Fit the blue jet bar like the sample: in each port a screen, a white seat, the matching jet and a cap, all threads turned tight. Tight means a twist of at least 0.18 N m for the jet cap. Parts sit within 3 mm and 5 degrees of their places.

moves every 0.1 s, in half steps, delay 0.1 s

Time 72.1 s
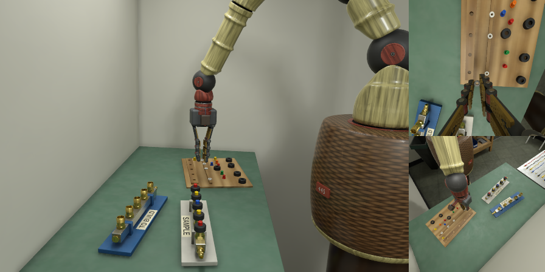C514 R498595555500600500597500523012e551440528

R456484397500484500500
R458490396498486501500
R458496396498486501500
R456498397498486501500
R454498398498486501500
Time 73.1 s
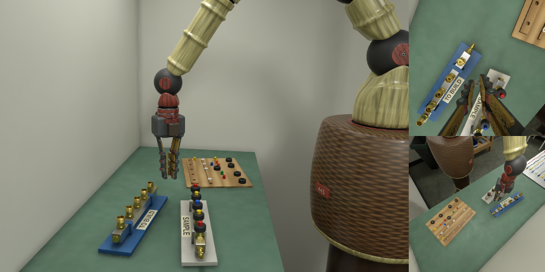C514 R473592499501600501587499549012e539441495

R454496398499486503500
R457498399499486503500
R454496398498486501500
R456496397498486501500
R458498401498486501500
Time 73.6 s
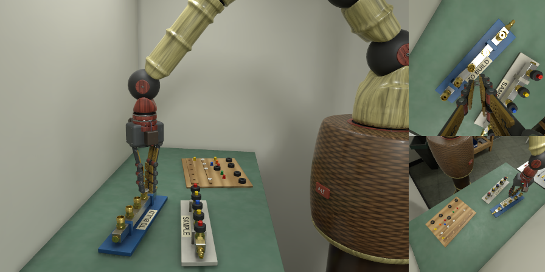C514 R460592471501600501580499560012e534447479

R458498407498486501500
R463504420498486501500
R472510436499486503500
R486518460499488503500
R493518483498492501500
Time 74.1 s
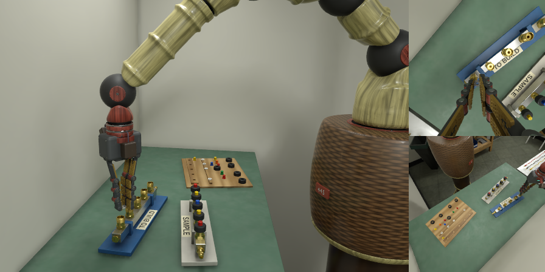C514 R450594449500600501571499570012e530456466

R499512498498496501500
R502502504
hold
hold
hold
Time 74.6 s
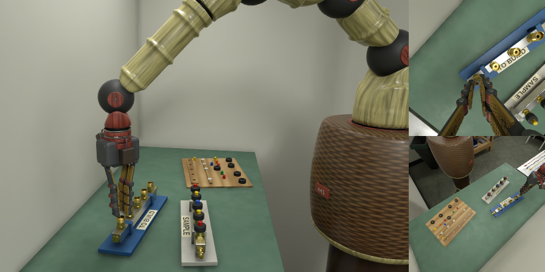C514 R449597448500600500569500572012e529459465

hold
hold
R502496504
R502496506
hold
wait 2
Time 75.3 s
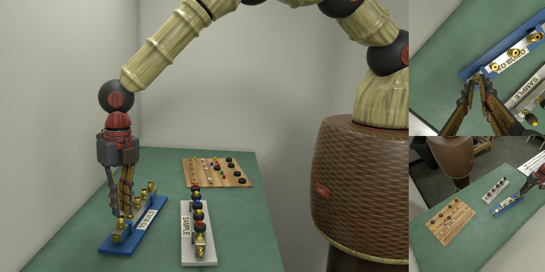C514 R449597448500600500569500572012e529459465

R502500499
R502502499
R502502499
hold
R503500501
R503502501
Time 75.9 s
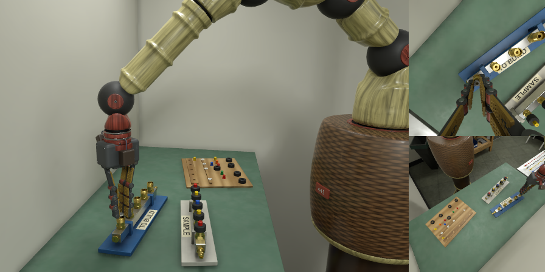C514 R449598448500600500569500572012e528460465

R503502501
hold
hold
R501496502500500500508
hold
hold
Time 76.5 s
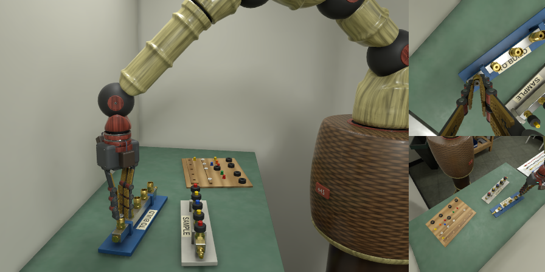C514 R449599448500600500569500572012e528461465

hold
hold
hold
hold
hold
R510478515
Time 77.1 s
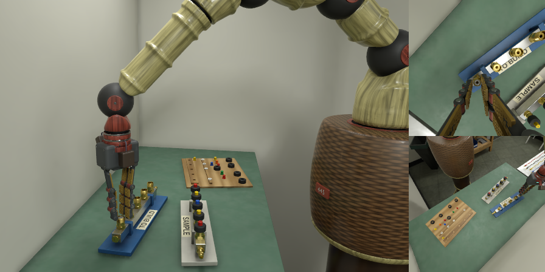C514 R449599448500600500569500572020e528461465

R520464533
R533464560498506501500
R547478584500512500500
R552488597500516500500
R551494600500516500500
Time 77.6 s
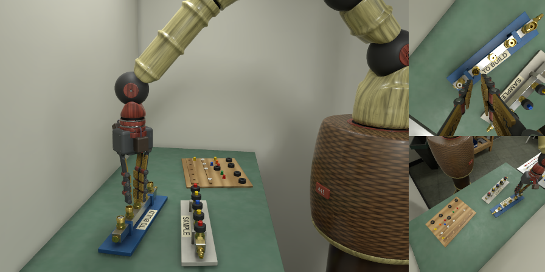C514 R457593462499600500573501568020e532451471

R553498599501516497500
R553498599501516497500
R555498599502516499500
R552496597502516499500
R554496597502514499500
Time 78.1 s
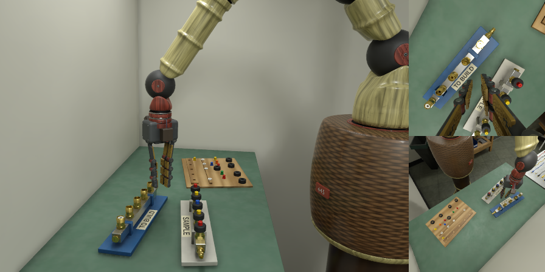C514 R471593489500600500583501556020e538443486

R554496597500514500500
R554498597500516500500
R552496597502516499500
R554496597502516499500
R554496595501516497500
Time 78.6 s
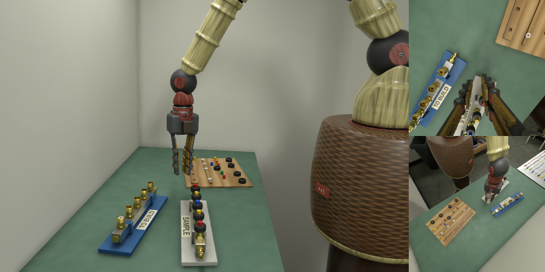C514 R485593516499600499590501543020e544438502

R554496595501516497500
R552496596502516499500
R554502595502514499500
R554510595502514499500
R551522589502516499500
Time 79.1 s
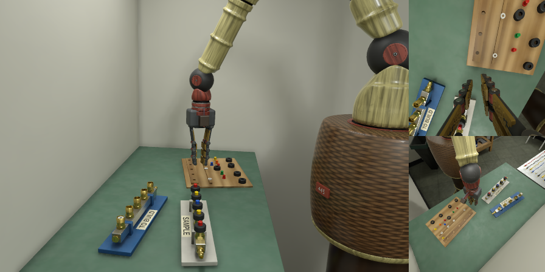C514 R499594543500600499595501530020e551436518

R546536581502516499500
R534548557502516499500
R521552535502516499500
R510542515504512498500
R506528504503508501500
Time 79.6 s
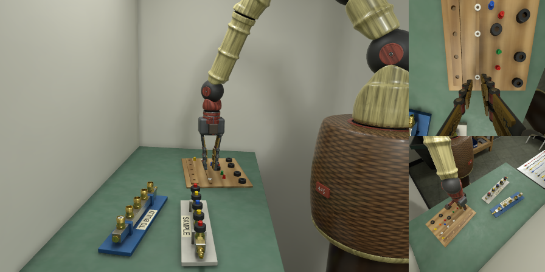C514 R508605560500600499599500516020e552445532

R502512499503504501500
hold
hold
hold
hold
hold
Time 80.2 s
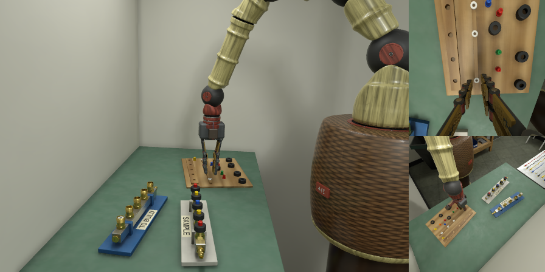C514 R508608560500600500599500513020e551448533

hold
R502496495
hold
hold
hold
R504508498
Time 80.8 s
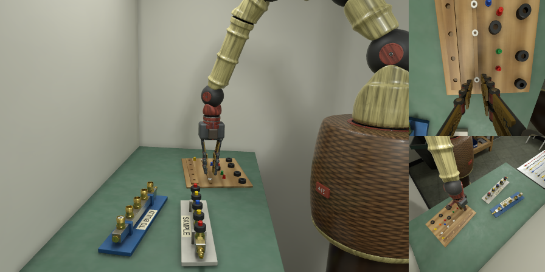C514 R508608560500600500599500513020e551448533

R503518497500502500500
R503522497
R501520497
R504516498
R502508499501500502500
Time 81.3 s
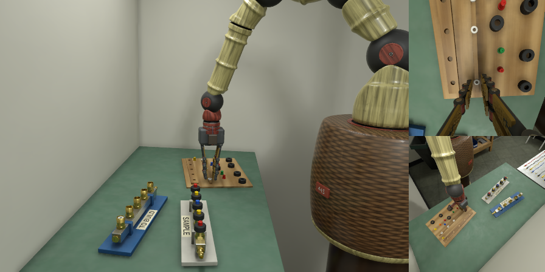C514 R508614559501600500599499512020e549452534

hold
hold
R502496499500500500490
hold
hold
hold
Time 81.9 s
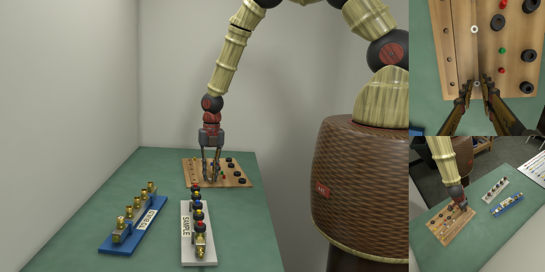C514 R508615559500600500599500512020e549453534

hold
hold
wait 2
R504496498500500500497
hold
hold
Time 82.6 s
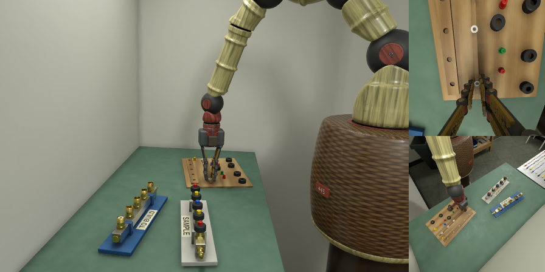C514 R508615559500600500599500512013e549453534

hold
R500472496
R495446489
R484424472501492502500
R475420450500486500500
R461428431500484500500
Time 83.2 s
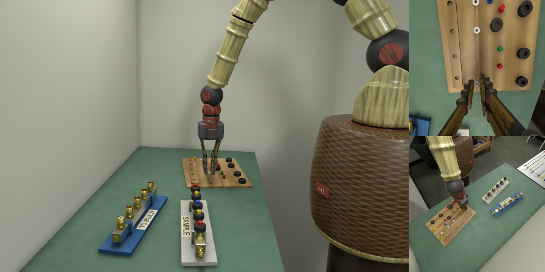C514 R506606557500600500599500515013e551445530

R454446417500482500500
R448462409499482498500
R446474405497482499500
R446484405498482501500
R448492404498482501500
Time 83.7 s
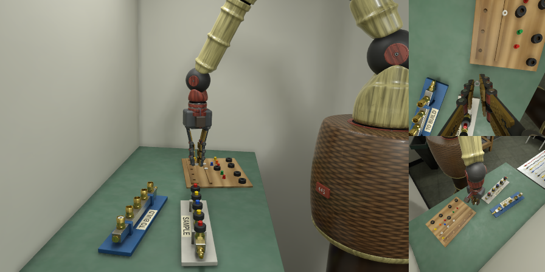C514 R493593534500600501595500530013e549437514

R446494403498482501500
R446496403498482501500
R445496401498484501500
R448498403498484501500
R446496403499482503500
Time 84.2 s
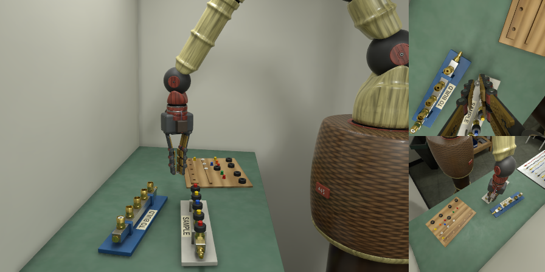C514 R478592508501600500589499545013e542440498

R446496403498482501500
R446498403498482501500
R446498403499484503500
R448498404499484503500
R451498410498482501500
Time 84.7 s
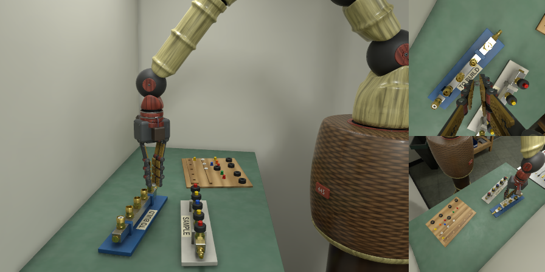C514 R463592482500600501581499559013e535446483

R458504422498482501500
R467510440498484501500
R481518464498486501500
R491520484499490503500
hold
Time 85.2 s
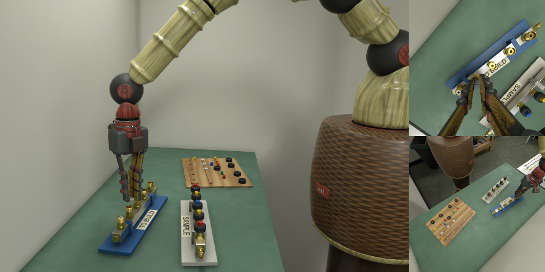C514 R452595463501600500571499571013e530455473

R503500501
hold
hold
hold
Re484510498
